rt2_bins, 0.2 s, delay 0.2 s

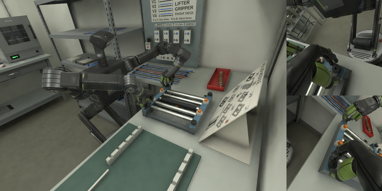R 413 -80 69, -1 0 -100, 3 100 0, 18, tips 14 31 124, 24 62 125, 7 64 125, -10 43 56, -22 42 51. L 414 197 71, 0 0 -100, 65 76 0, 33, tips 15 -23 124, 24 -71 125, 6 -71 125, -10 -41 64, -21 -38 58. Base. Camera 838 -599 552, -54 66 -52, 81 58 -11

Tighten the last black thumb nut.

0 128 128 128 128 128 128 249 128 128 128 128 128 128 128 128 128 128 128 128 128 128 128 128 128 128 128 128 128 188 128 125 128 127 131 128 128 132 128 128 128 128 128 127 129 128 128 128
